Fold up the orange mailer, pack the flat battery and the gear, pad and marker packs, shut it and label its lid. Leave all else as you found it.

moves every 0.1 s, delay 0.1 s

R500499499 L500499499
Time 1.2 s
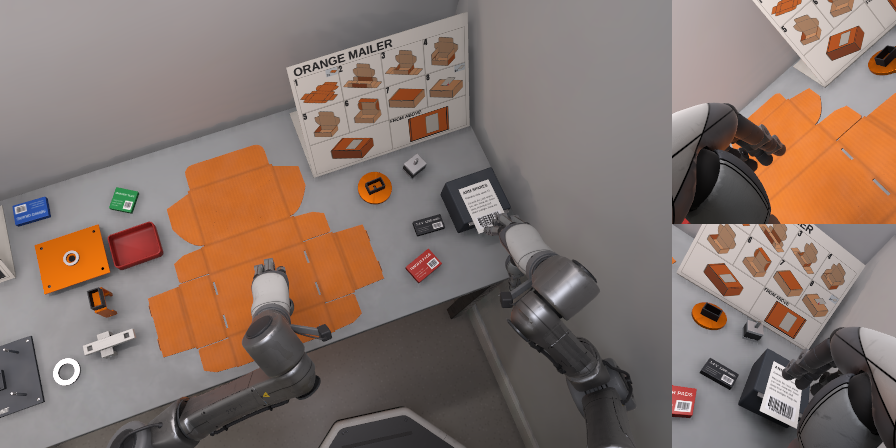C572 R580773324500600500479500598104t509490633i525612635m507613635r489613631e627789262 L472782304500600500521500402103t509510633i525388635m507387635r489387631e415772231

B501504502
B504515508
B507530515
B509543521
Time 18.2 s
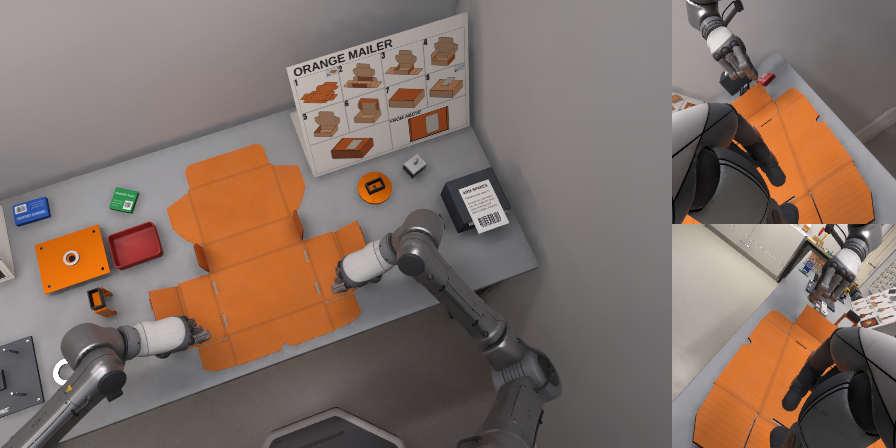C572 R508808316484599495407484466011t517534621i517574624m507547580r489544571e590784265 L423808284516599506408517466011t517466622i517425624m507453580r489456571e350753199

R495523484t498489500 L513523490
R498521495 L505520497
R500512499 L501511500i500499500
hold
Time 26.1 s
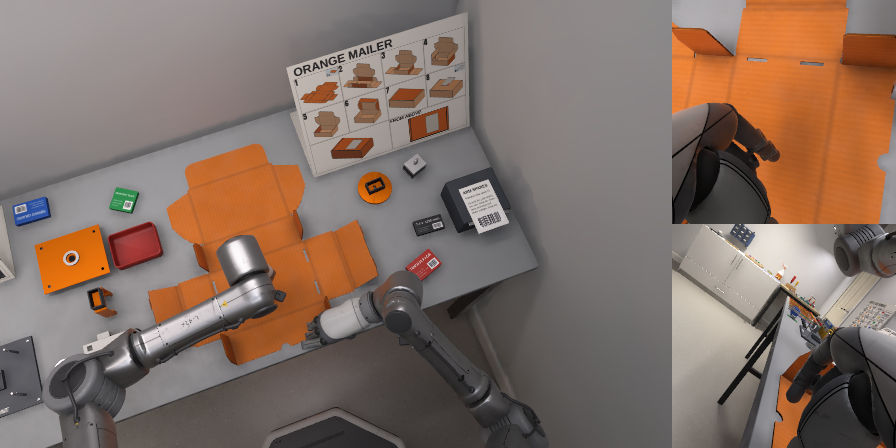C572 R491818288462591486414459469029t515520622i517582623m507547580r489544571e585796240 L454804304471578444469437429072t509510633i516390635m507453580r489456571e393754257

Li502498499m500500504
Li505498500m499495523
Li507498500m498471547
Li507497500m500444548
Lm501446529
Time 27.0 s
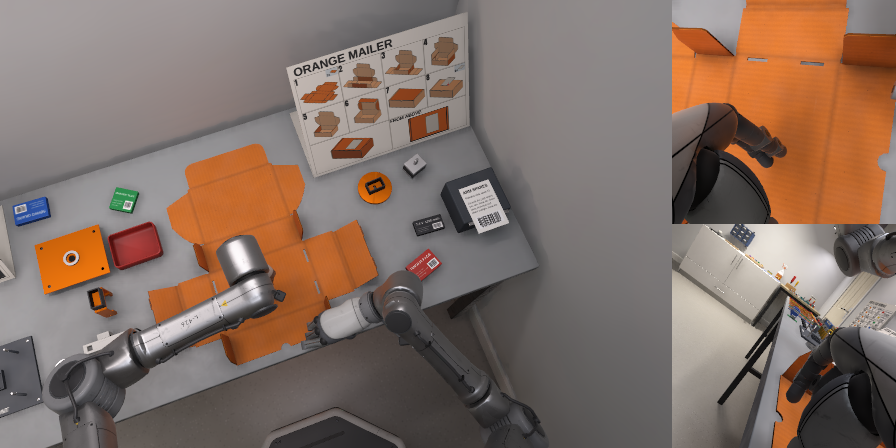C572 R491818288462591486414459469029t515520622i517582623m507547580r489544571e585796240 L454804304471578444469437429103t509510633i525390636m507388635r489456571e393754257

L500510499499500500500
L500520500498500501500
L500525501498500501500
L500524501499500501500
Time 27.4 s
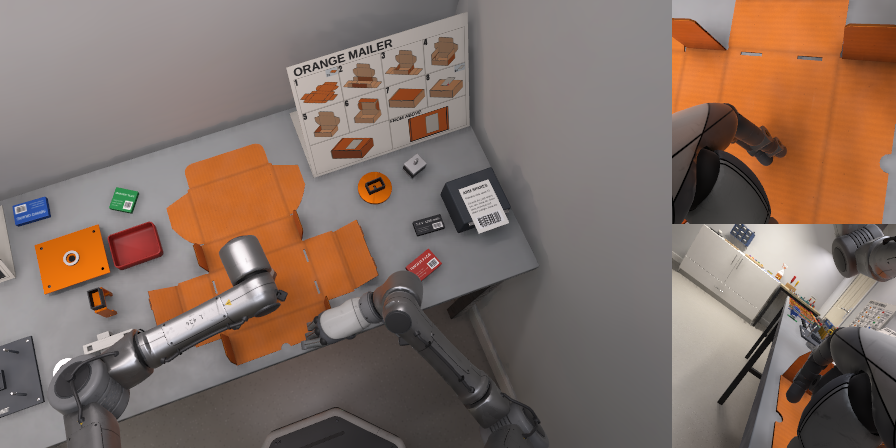C572 R491818288462591486414459469029t515520622i517582623m507547580r489544571e585796240 L454812304470576442470435430103t509510633i525390636m507388635r489456571e395756257

L499519499
R499499500 L500514498500500500500
R497497506
R495495513 Li501494498m500497500
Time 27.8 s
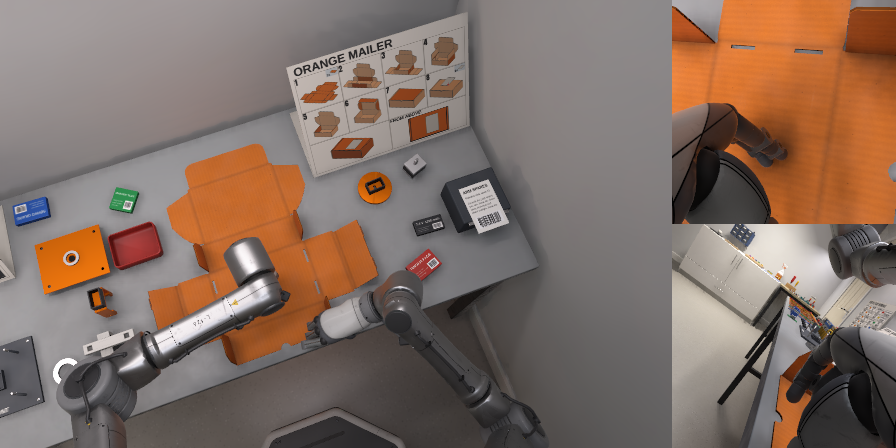C572 R491818289462591486414459469029t515520622i517582623m507547580r489544571e585796242 L455816305470576443470436430102t509510633i524393637m506390635r489456571e397758257

R494490515 L498506497i502492498
R494485513 Li502491497m501495500
R494483513500500501500 Li502489496
R494484515 Li502488496m500494500
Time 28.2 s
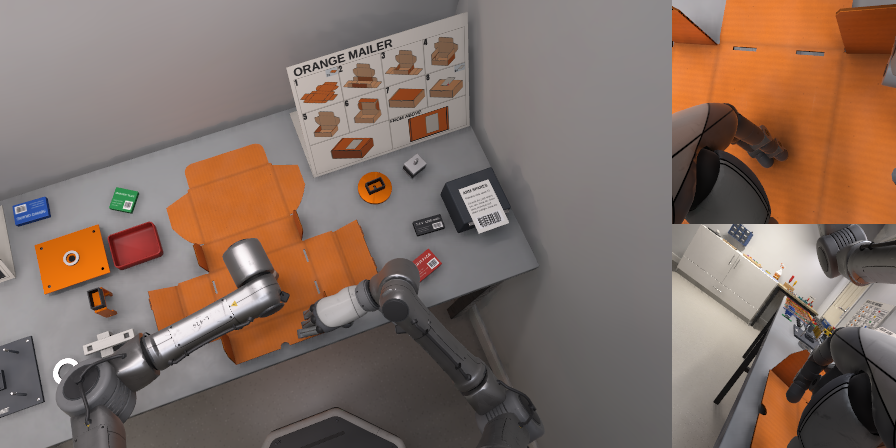C572 R488813294461591486414459469028t515520622i517582623m507547580r489544571e583795248 L455816305471577443470436429102t509510633i525393636m507390635r489456571e396759256

R493486517500499502500 Li502488496m500494500
R493488517499499503500 Li502488496m500494499
R493490519499500503500e489499517
R492492519499500503500t500498501e488499516 Li503487495m500493499
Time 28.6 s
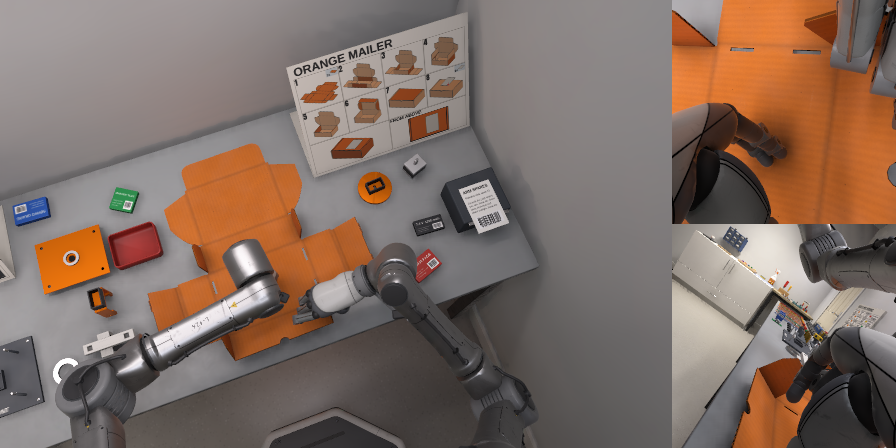C572 R486808300459590485415456469028t515521622i517582623m507547580r489544571e581794254 L454816305471577444470437429103t509510633i525392636m507389635r489456571e396758256

R491495520499499503500e488498517 Li503486495
R491497520499499503500t500497501e488497517 Li503487495
R492500521 Li503489497m500493500
R492502521500500502500 Li503490497m500493500
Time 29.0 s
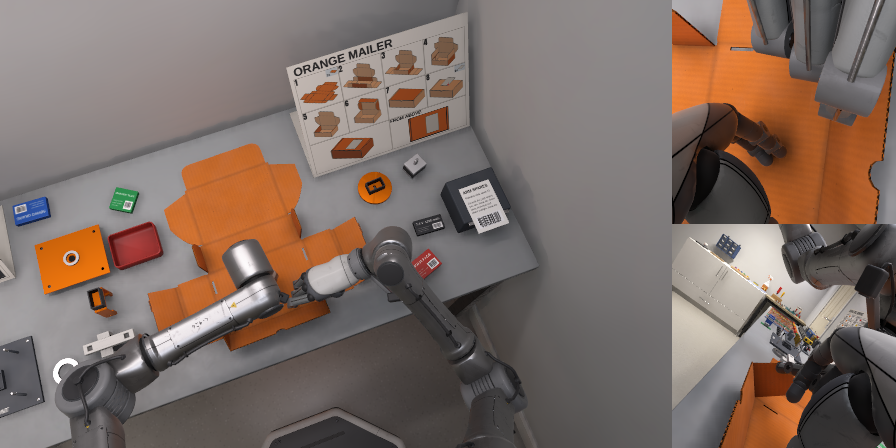C572 R482806309456588483417453470027t515521622i517582623m507547580r489544571e575793262 L454816305471577444470437429103t509510633i525391635m507389635r489456571e396759256

R492505520t499496501 Li502492498m500492500
R492507518 Li503490496
R494507514
R496507509 L499507495498500501500i502490496m500491499
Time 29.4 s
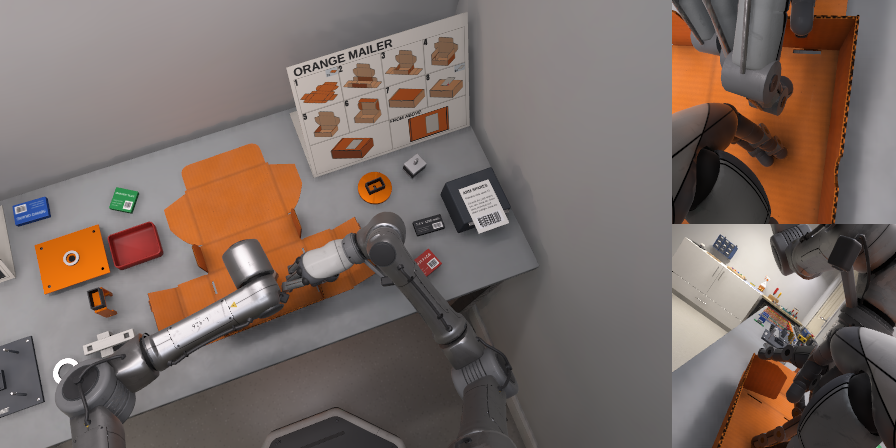C572 R480807316455588483418452470028t515520622i517582623m507547580r489544571e572792267 L454816305471577444470437429103t509510633i525392635m507389636r489456571e396759256

R498504505 L497509493503500498500i502492498m499490499
Rt499496500 L495511490509501494500i502494499
R499502499 L494513489512502492500i502495499m499488499
L493514490512504493500i501496499
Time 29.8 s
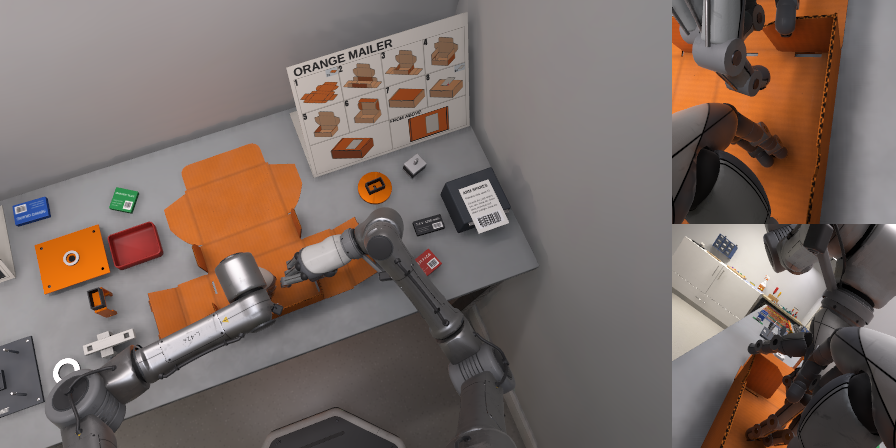C572 R479808318455588483418452470030t514519622i517582623m507547580r489544571e570791268 L454818304475585454466448422103t509510633i526391636m507390636r489456571e391761252

Rt500498500 L493513492509508494500i501498499m500487498
L492512495505511496500i500501500
Rt500499500 L494511497501509498500i499501500m501486498
Li499501501m501485498
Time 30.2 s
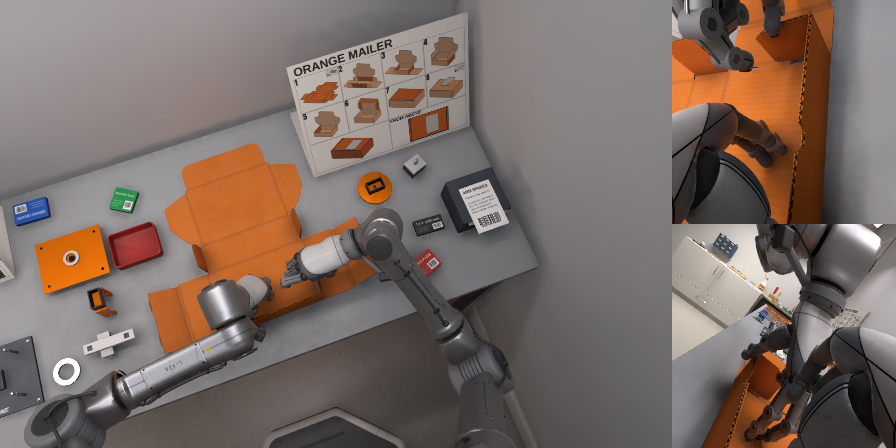C572 R479808318455588484418452470031t514517622i517582623m507547580r489544571e570791268 L452820303479593471453465419103t508512632i527390635m506390635r489456571e383765241

Rt500501500
Lt501496501i499499500m502484498
R499499502t500498502i500502502 Lt501495502i499497499
R498489513t499494506i500506505 Lm503483498
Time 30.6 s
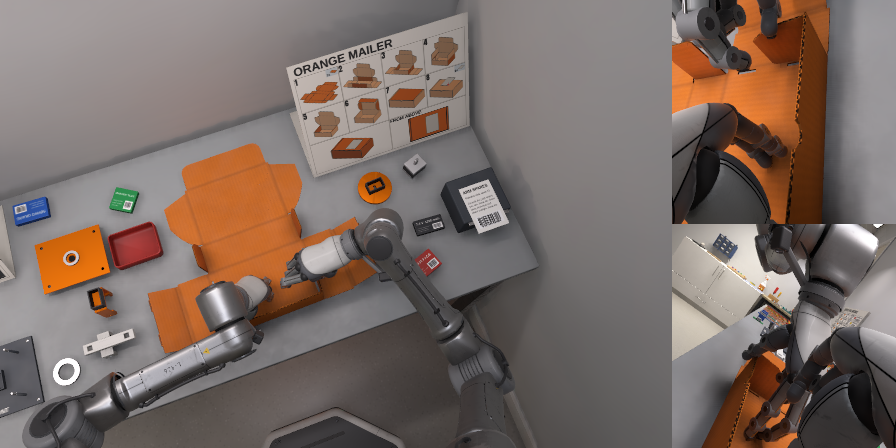C572 R479808318455588483418452470030t514518622i517582623m507547580r489544571e570791268 L452820303479594472452465420103t508512632i526390636m505390635r489456571e382765241

R496479527t499495505i500502501 Lt501495502i499496499m503482498
R493480539500501500500i500503503 Lm504482498
R491489545500502500500t500501500i500501501 Lt501493502i501500500
R490497547499505499500t500497503i500505505 Lm504482497
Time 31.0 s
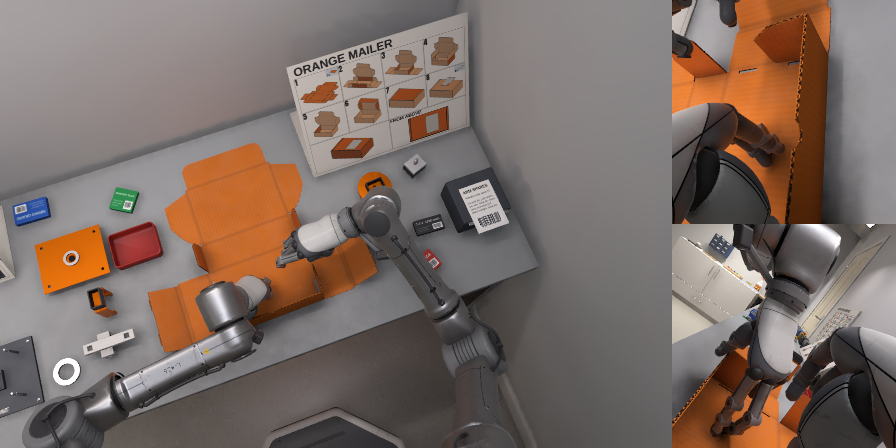C572 R477802331455588483418452470038t513513627i516587627m507547580r489544571e567786277 L452820303479594472452465420103t508513632i525386634m506389635r489456571e382765241

R490502547499508499500t499494506i500507507 Lt501493502m504481497
R490506547499510498500t498492506i500510507
R490507547499510498500t498492503i500510503
R489508548499511498500t498491501i500510501 Lm503480496
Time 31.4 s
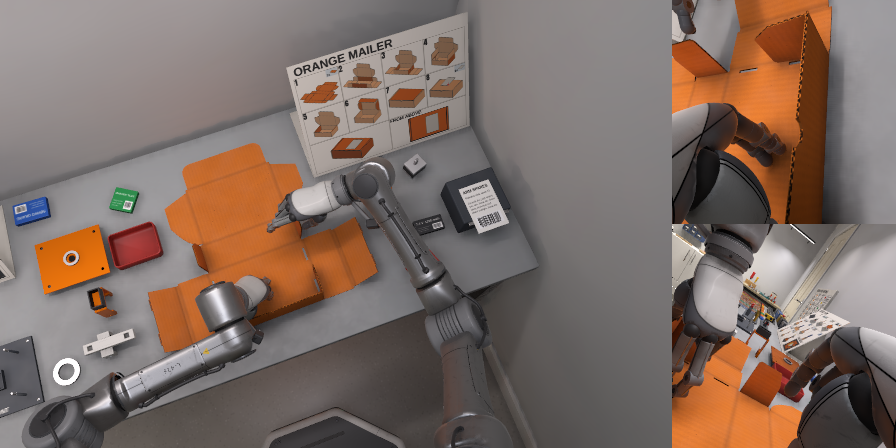C572 R473803351455588486414452481050t511507633i516597635m507547580r489544571e558779289 L451820303479594472452465419103t509511633i526387635m507389635r489456571e382765241

R490507546500511498500t498490500i500510500 Lt501494501
R493506537500509498500t498488499i500510499
R495504525501506499500t498491499i500507499 Lt501494501m504479496
R497503513501503499500
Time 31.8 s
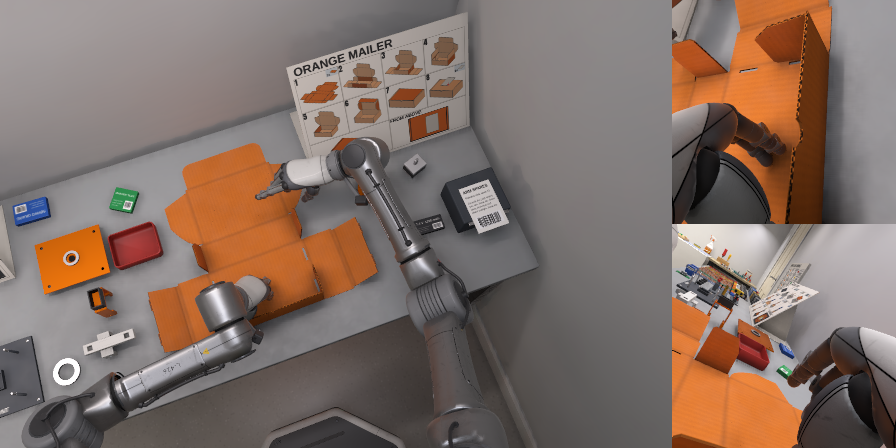C572 R469806368455589489412454493069t509494633i516610635m507547580r489544571e548770298 L451820303479594472452465419103t509508633i526387635m507389635r489456571e382765241

hold
Lt500498500m504478496
hold
hold
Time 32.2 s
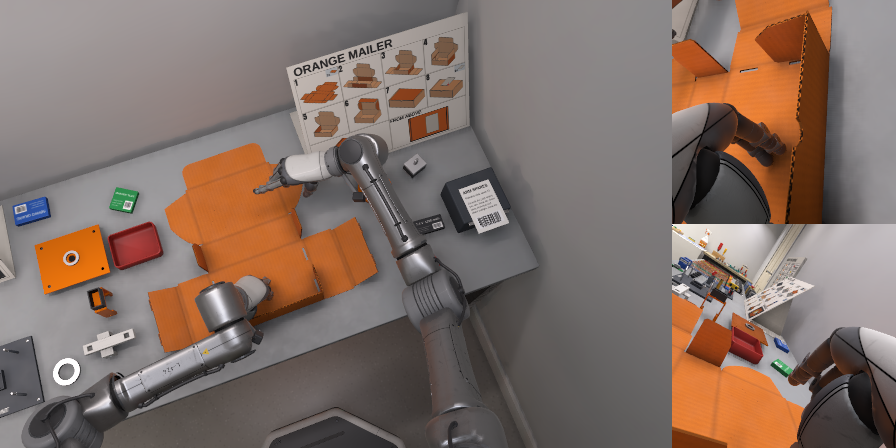C572 R468806370455589491411455494073t509490633i516611635m507547580r489544571e546769300 L451820303479594472452466419102t509507633i526387635m507389635r489456571e382765241

hold
hold
R500501501 Lm503477495
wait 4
Rt500501500i500503499
Rt502514504i502506498m499500510r500499503
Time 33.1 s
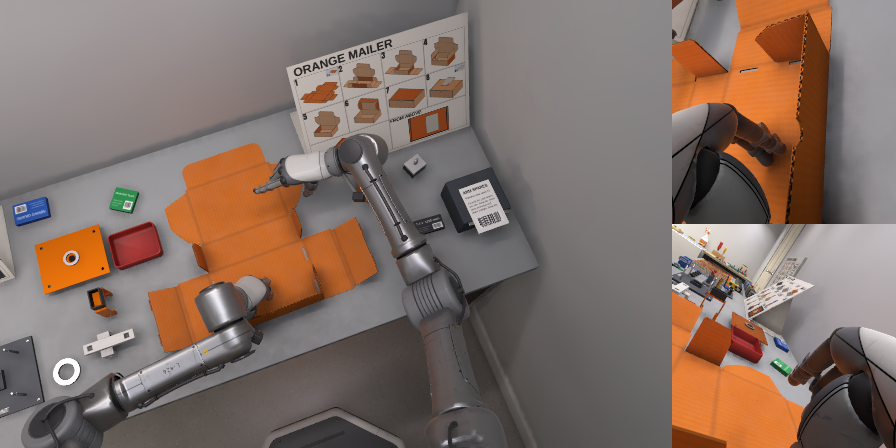C572 R468806370455589491411455494073t509490633i516611635m507547580r489544571e546768300 L451820303479594472452466419102t509507633i526387635m507389635r489456571e382765240

Rt508553503i506524489m498518541r500500522 Lm503476495
Rt515587488i510537476m497570553r496534554
Rt518592470i510536473m499607525r493591545
Rt514566465i507523479m500598487r493609510
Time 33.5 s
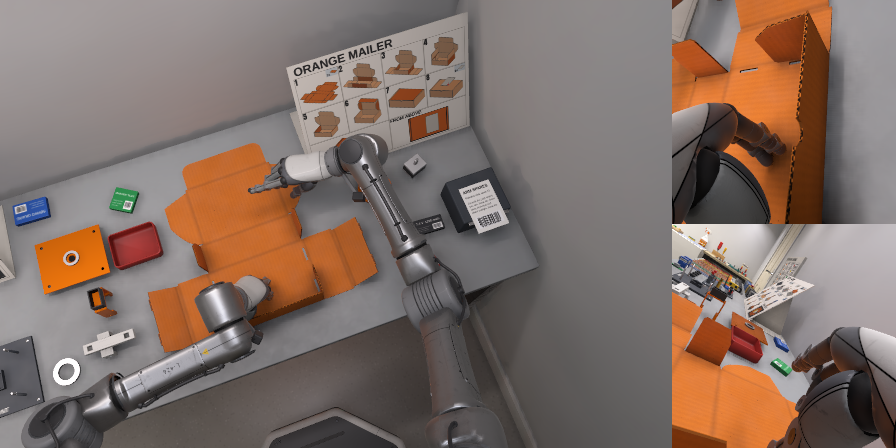C572 R468806370455589491411455494042t519555633i524639620m504588634r487556614e546768300 L451820303479594472452466419102t509507633i526387635m507389635r489456571e382765240

Ri504510489m501553474r496578480
Rt502508493i501503496m500511491r500520488
R500500500t500500499i501495504m500486511r500498501 Lm503475494
Rt499494501i502484513m500433524r502458520
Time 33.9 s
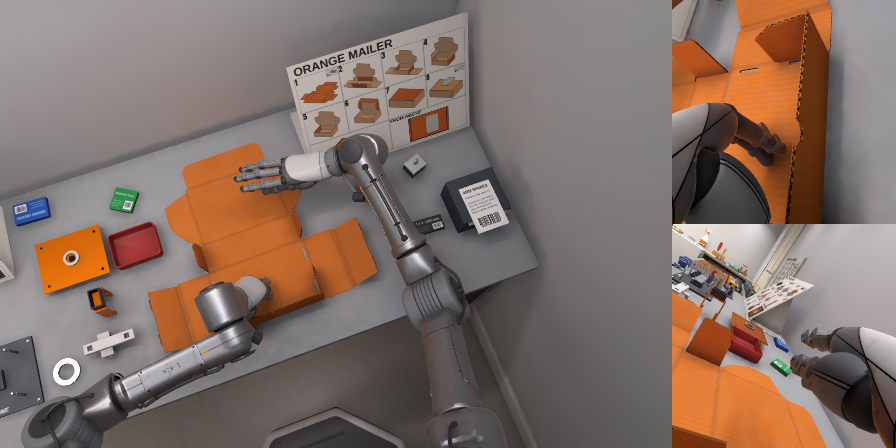C572 R468806370455589491411455494039t530602604i528651610m505663613r481651611e546768300 L451820303479594472452466419102t509506633i526387635m507389635r489456571e382765240

Rt499490499i503481514m501392490r506408501
Rt498487499i503479512m501403445r507400460
Rt498488498i501488506m502449438r505436437
Rt499493498i501495502
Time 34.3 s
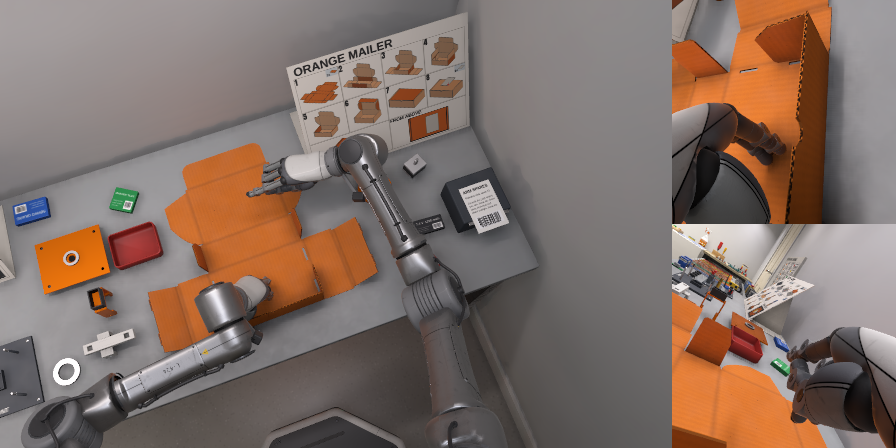C572 R468806370455589491411455494000t528593604i531626629m505552609r487558615e546768300 L451820303479594473452466419103t509506633i526387635m507388635r489456571e382765240

Rt500498498i500498500
Rt500499499i500501499m500500497r500501493
Rt500499500i500502498m500500497r500501495
Ri501503498 Lm502477495
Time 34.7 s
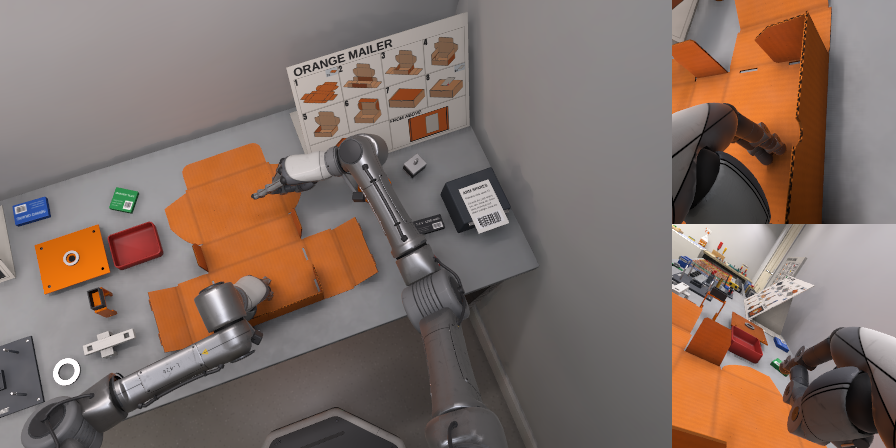C572 R468806370455589491411455494000t527586602i530615634m506543575r489540566e546768300 L451820303479594473452466419103t509506633i526387635m507388635r489456571e382765240

Ri501503497
hold
Ri500503498m500500497
Ri500502499
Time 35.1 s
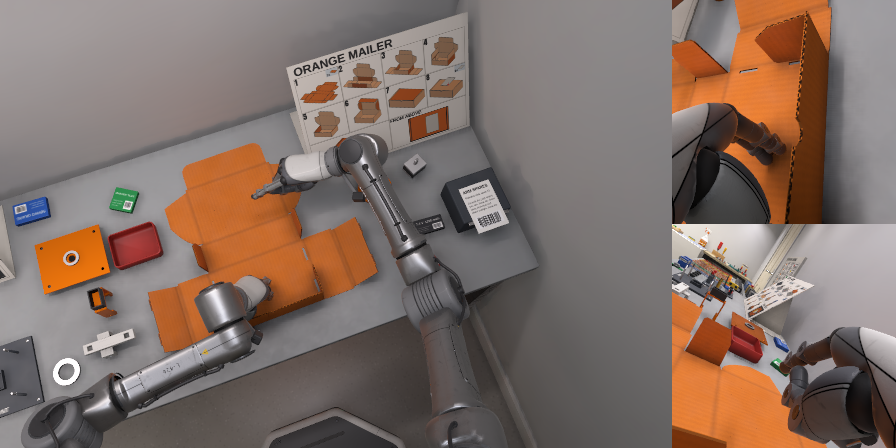C572 R468806370455589491411455494000t527585602i531617632m506543575r489541563e546768300 L451820303479594473452466419103t509506633i526387635m507388635r489456571e382765240

Lm502477495
Rm500500497
hold
hold
Rm501500497
Lm501478495
hold
Rm500500498
hold
hold
hold
hold
Lm502478496
hold
hold
Lm502479496
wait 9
R498518502
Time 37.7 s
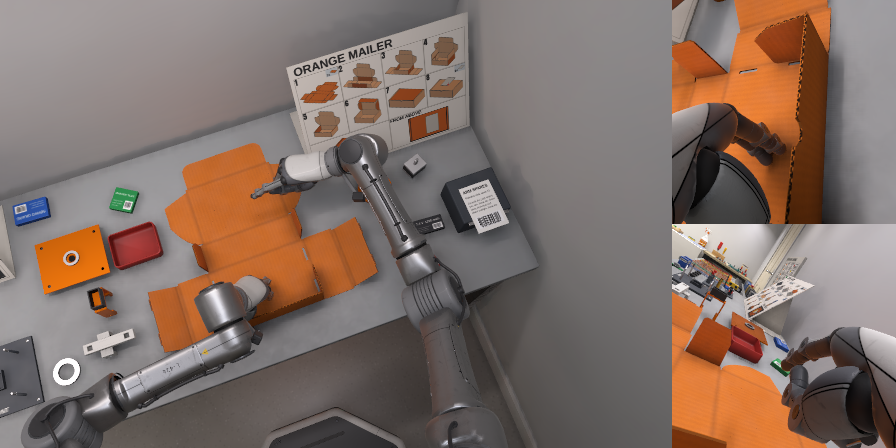C572 R468806370455589491411455494000t527585602i531619631m506544571r489541563e546768300 L451820303479594473452466419103t509506633i526387635m507388635r489456571e382765240

R497537504500499500500
R497546503
R499541499500499500500
R502523491500499501500
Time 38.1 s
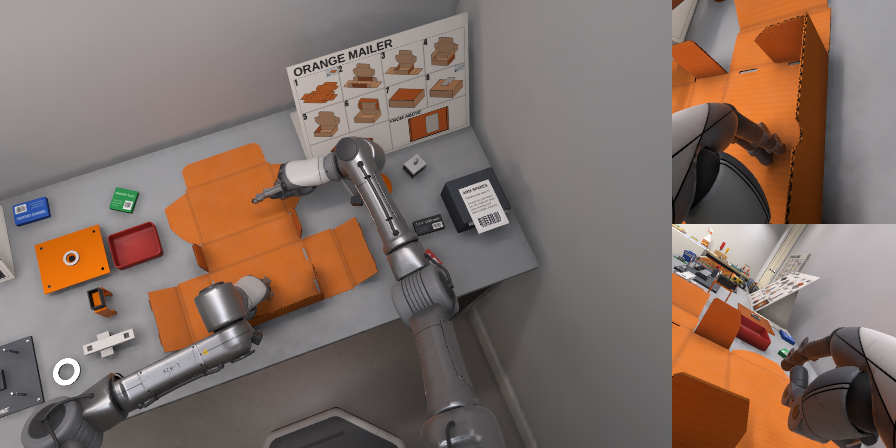C572 R467819371455589490411454493000t527585602i531619631m506544571r489541563e539765302 L451820303479594473452466419103t509506633i526387635m507388635r489456571e382765240

R505503485499498503500
R508490483498496505500
R506485483496495506500
R504486482495494505500
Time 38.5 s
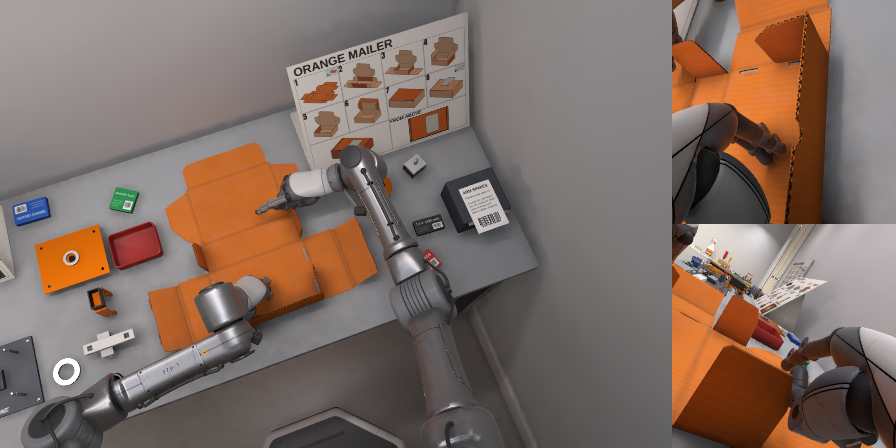C572 R469823366451586488414450491000t527586602i531619631m506544571r489541563e541769300 L451820303479594473452466419103t509506633i526387635m507388635r489456571e381765240

R505488481496494504500
R506490480496493504500t500499501
R508493479495493503500
R507495478495493502500
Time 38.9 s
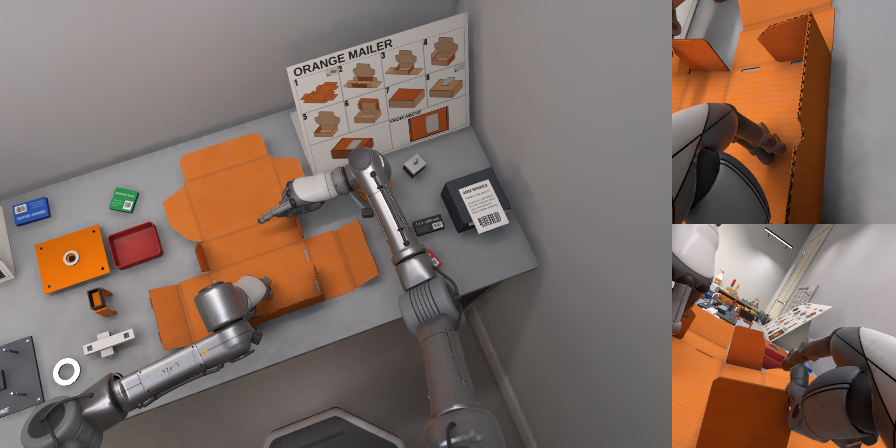C572 R471817359448582478418444486000t527586601i531619631m506544571r489541563e545772297 L451820303479594473451466420103t509506633i526387635m508387635r489456571e381765240

R507498477495493502500t500498502 Lm500479496
R507501476496493502500
R508503477497494501500t499497503 Lm499480496
R508505476497497499500t499496504
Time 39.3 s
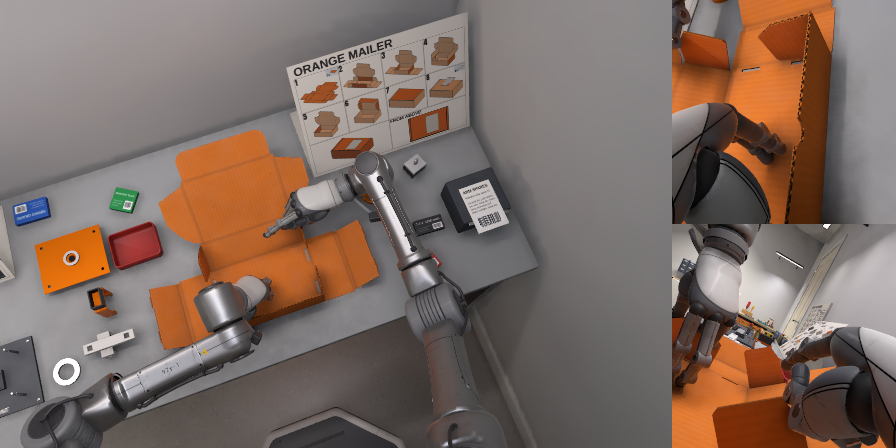C572 R474814350448580468421442482000t528587600i531619631m506544570r489541563e548775295 L451820303479594473451466420103t509506633i526387635m508387635r489456571e381765240

R508506476498498496500
R509508477500498491500t499495505
R509509479502498488500t499495505m500499499
R509510480502498488500
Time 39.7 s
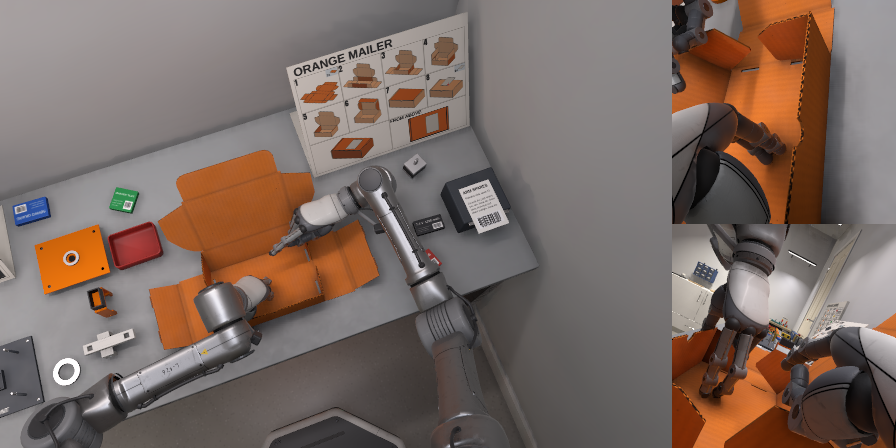C572 R478816339458584466417449479000t527585602i531619631m506544569r489541563e556781287 L452820303479594473451466420103t509506633i526387635m507387635r489456571e381765240

R509510479500498490500t500499501 Lm499481496
R508509479499498494500t500502499 Lm499481497
R508508479498499497500t501502498m501499500
R506506483497500500500
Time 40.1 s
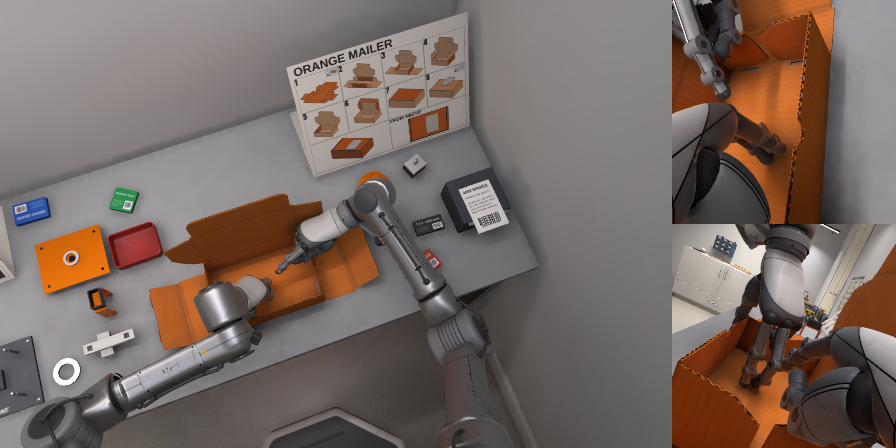C572 R482818332468589467412460476000t527583604i531619631m505544569r489541563e560784283 L452820303479594473451466420103t509506633i526387635m507387635r489456571e381765240

R505506488497501502500
Rm500500501 Lm499481497
R501505497m500500501r500499502 Lm498481497
Rm499500500
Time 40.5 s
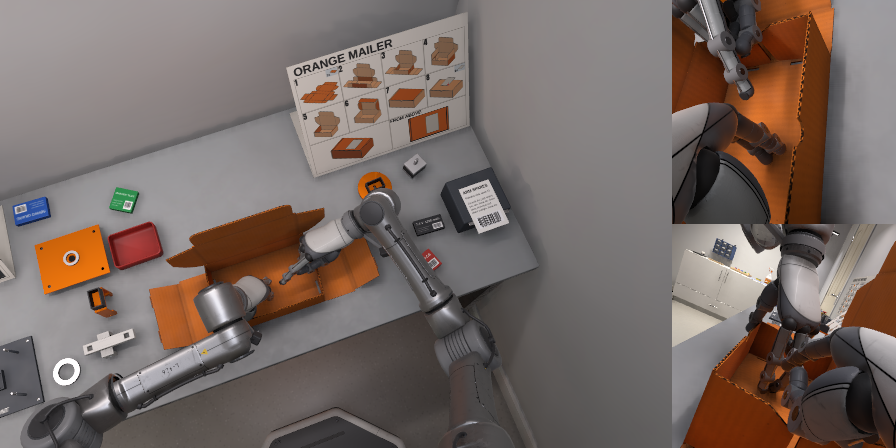C572 R484819327467588465412458477000t527584603i531619631m506543569r489541562e563786279 L452820303479594473451466420103t509506633i526387635m507387635r489456571e381765240

Rm500500499 L498509499
Rm501500500 Lm498481497
Rm501500500
Rr500499502
hold
Rr500499503 Lm498482497
hold
hold
hold
hold
Rr501499502
hold
hold
hold
hold
hold
Rr499499502 Lm499482497
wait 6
Lm498482497
hold
hold
Rr501499503
hold
hold
hold
Rr500500502
hold
hold
hold
hold
R501504498498501500500r499499502
R502503497498503500500
R502504496
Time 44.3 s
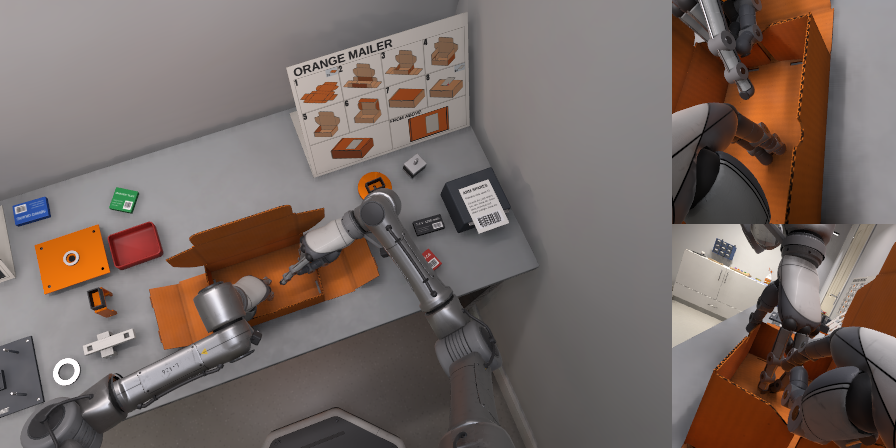C572 R484819327467588466412458477000t527585602i531619631m506544569r490541563e564786279 L452820303480594473450466420103t509506633i526387635m507387635r489456571e381765240

R501505496r500500501
hold
hold
hold
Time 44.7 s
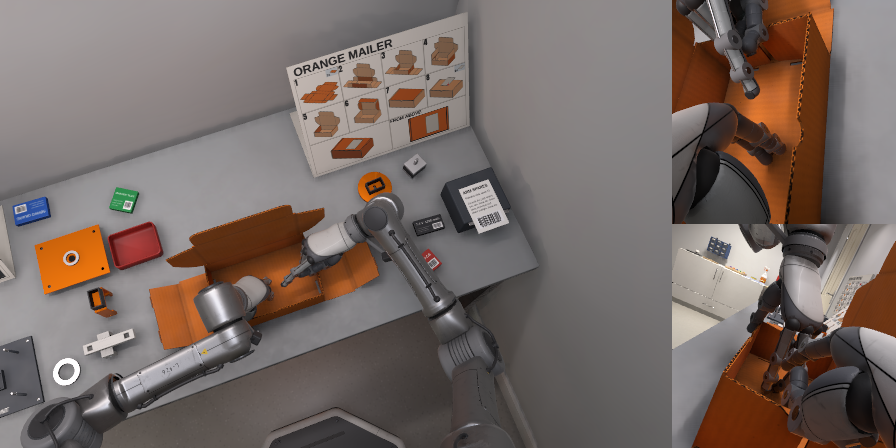C572 R484820326466588466412458479000t527585602i531619631m506544569r490541564e565787277 L452820303480594473450466420103t509506633i526387635m507387635r489456571e381765240

Rr501500500
hold
hold
hold
hold
Rr499500500
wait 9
Rr501499500
Lm499483497
hold
hold
